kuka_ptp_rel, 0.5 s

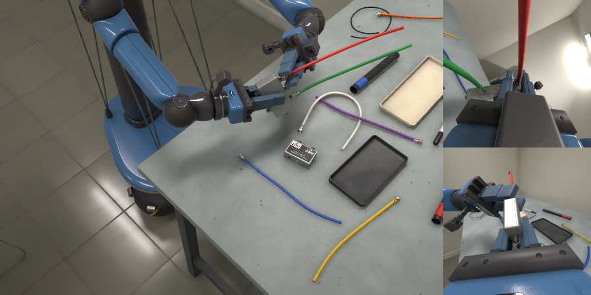R joints 14 2 78 90 -67 74, 562 -128 173, 60 80 -7, 80 -59 12, 24. L joints -15 17 60 107 -60 -55, 574 -107 222, 31 -94 13, -58 -8 81, 21. Torso joints 775. Base. Camera 876 -720 932, -35 44 -83, 79 61 -1

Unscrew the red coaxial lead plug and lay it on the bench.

R: PTP_REL {A1 -0.01, A2 -0.03, A3 0.05, A4 -0.01, A5 0.01, A6 0.02}
R: GRIP(0.9)
L: PTP_REL {A1 0.69, A2 6.99, A3 -15.48, A4 7.18, A5 -11.34, A6 -15.04}
